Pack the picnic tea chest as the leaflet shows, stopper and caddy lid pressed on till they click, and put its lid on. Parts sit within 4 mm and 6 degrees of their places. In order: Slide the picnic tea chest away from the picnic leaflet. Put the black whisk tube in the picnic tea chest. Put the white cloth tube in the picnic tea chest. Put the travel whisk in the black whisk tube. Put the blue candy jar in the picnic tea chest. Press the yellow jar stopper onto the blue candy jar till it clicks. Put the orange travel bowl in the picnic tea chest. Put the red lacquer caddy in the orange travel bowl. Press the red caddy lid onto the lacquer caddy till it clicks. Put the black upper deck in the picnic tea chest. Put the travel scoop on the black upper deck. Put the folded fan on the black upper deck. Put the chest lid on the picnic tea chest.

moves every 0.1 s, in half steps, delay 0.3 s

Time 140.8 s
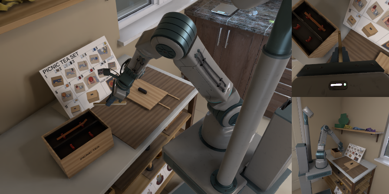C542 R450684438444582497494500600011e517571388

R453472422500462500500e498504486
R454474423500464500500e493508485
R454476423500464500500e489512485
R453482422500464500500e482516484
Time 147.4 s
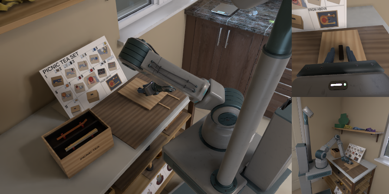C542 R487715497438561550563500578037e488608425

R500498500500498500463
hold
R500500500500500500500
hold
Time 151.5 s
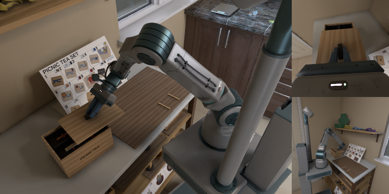C542 R434680416444562445431502572016e503582395

R462508460505500503500
R479514478
R493516493
R500510497
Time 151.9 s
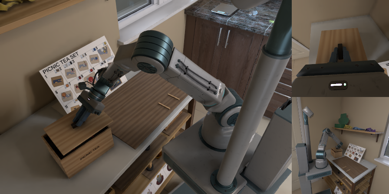C542 R423681405442563448431497572016e502583388

R500502493
R501500491
R501502496497500500500
R501504498496500499500
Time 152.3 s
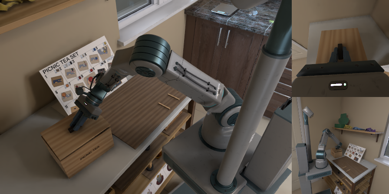C542 R421684403442563448432496573016e500585386

R500506500494500498500
R500506500494500498500
R500506500496498499500
R502508501497498500500
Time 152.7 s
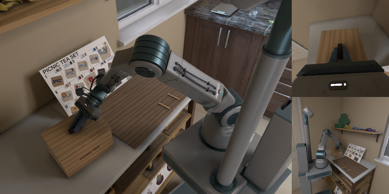C542 R421684402442562447432498573016e500586386

R502510501497500500500
R502508501
hold
hold
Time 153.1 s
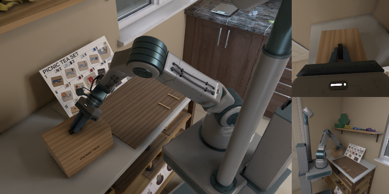C542 R421686402442560445432501573016e498587388

R502502501
R500500503500498500500
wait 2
R500500500
R500504500500500503500
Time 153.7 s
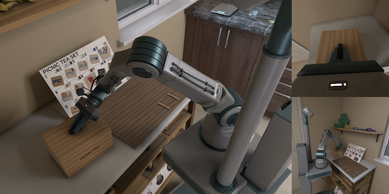C542 R421686402442560444431502573016e498587388

R502506501
R502508501500500503500
hold
R502504501502500501500
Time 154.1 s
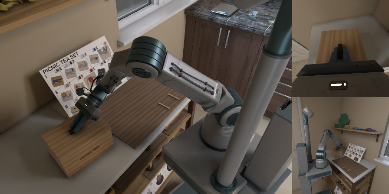C542 R421686403442559444431502572016e497588389

hold
hold
R502504501502500501515
hold
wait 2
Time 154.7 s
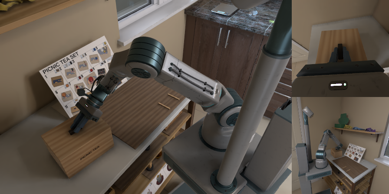C542 R421687403442558443431501572016e497588389

R500500500500500500500
hold
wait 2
R502470501
R507440505e531466495
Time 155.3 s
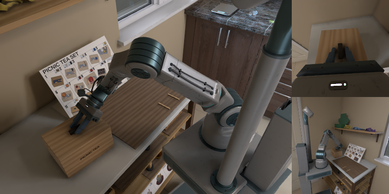C542 R421687403442558443431501572031e497589389

R525424520e542454503
R542422537e548450515
R550426550e551452522
R554434551e548458522
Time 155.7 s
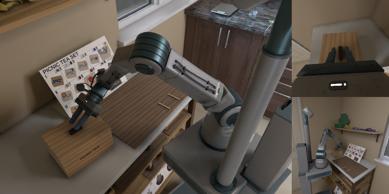C542 R422679403442558444431501572031e500585389

R545448540
R533462529
R516480516
R505494506
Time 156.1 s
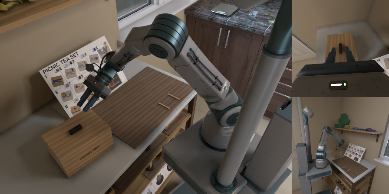C542 R432663414441559444431500572031e511575393

hold
hold
hold
hold
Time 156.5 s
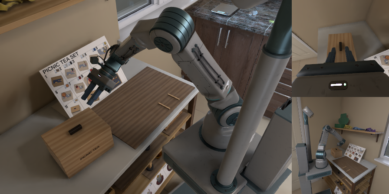C542 R435660417442559444431500572031e515571395

hold
hold
hold
hold
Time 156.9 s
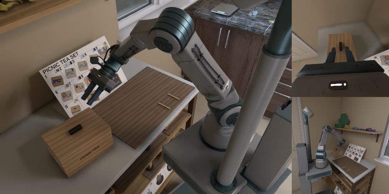C542 R435660417442559444431500572031e515571395

hold
hold
hold
hold
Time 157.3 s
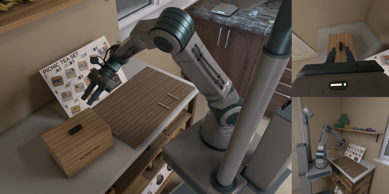C542 R435660417442559444431500572031e515571395

done
